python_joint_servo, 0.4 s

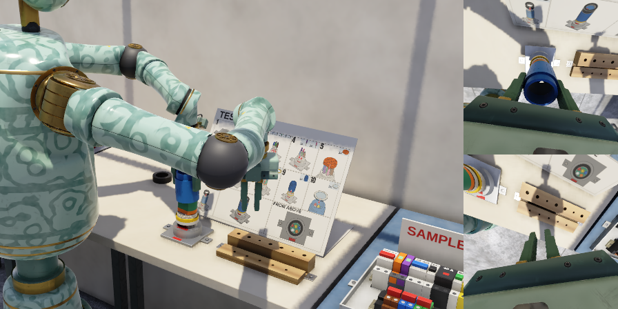R joints 74 62 -78 113 -134 107 -44, 416 -300 156, -1 1 -100, 86 -50 -1, 17. L joints 89 -4 -98 91 113 -97 -38, 357 -103 148, 1 -3 -100, 29 -96 3, 58. Torso joints 400. Base. Camera -263 -1272 748, 50 78 -37, 84 -53 2
right.servo_j([1.298, 1.079, -1.358, 1.967, -2.344, 1.873, -0.766])
right.gripper.move(0.017)
left.servo_j([1.546, -0.076, -1.709, 1.580, 1.971, -1.701, -0.660])
left.gripper.move(0.058)
torso.move(0.400)
base.move(0.000, 0.000, 0.000)

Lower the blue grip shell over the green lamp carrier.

right.servo_j([1.299, 1.079, -1.358, 1.969, -2.344, 1.875, -0.765])
left.servo_j([1.515, -0.088, -1.737, 1.553, 1.952, -1.697, -0.671])
left.gripper.move(0.048)
